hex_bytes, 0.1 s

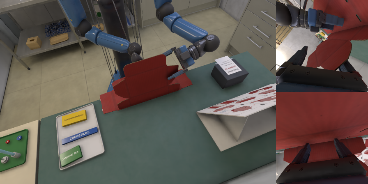R -15 673 463, 26 56 -79, 95 0 32, 80. L 73 536 483, -91 29 -31, 41 49 -77, 94. Base. Camera 1514, -8 83 55, 100 10 0

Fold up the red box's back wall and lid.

80080080080080080026E89C77180E7F38238D8000800800800
